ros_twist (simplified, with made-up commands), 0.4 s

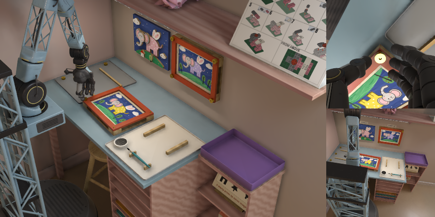R 428 138 85, 0 -1 -100, 81 58 0, 35, tips 0 -30 176, 30 28 178, 0 28 178, -30 28 178. Base. Camera -567 -1775 1482, 52 63 -58, 77 -64 0

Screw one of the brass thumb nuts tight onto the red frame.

twist: {linear: {x: 0.000, y: 0.001, z: -0.040}, angular: {x: 0.02, y: -0.01, z: 0.83}}
gripper: {position: 0.035}
thumb: {thumb_x: 0.000, thumb_y: 0.000, thumb_z: 0.000}
index: {index_x: 0.000, index_y: 0.000, index_z: 0.000}
middle: {middle_x: 0.000, middle_y: 0.000, middle_z: 0.000}
ring: {ring_x: 0.000, ring_y: 0.000, ring_z: 0.000}
cmd_vel: {linear: {x: 0.000, y: 0.000}, angular: {z: 0.000}}
